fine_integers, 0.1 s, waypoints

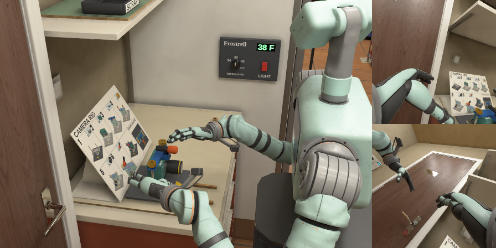R 395 -103 273, 62 52 -58, 45 38 81, 1, tips 24 79 74, 17 95 100, 3 90 105. L 434 88 294, 26 -86 -45, -95 -16 -25, 81, tips 13 10 103, 18 -89 104, 3 -89 105. Base. Camera 166 956 952, 17 -86 -48, -98 -19 -1
39484,-10254,27264,10530,22649,11609,53,2432,7944,7429,1707,9502,10007,316,9010,10529,43412,8813,29416,16487,-16248,12603,8060,1268,1027,10333,1784,-8898,10428,341,-8946,10526,0,0,0

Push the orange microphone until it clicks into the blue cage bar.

38473,-10712,27617,10521,22649,11610,0,1845,-860,10332,1707,9002,10107,323,9006,10534,43464,8763,29417,16486,-16257,12612,8060,1266,1024,10334,1784,-8896,10429,341,-8945,10527,-2,-13,0
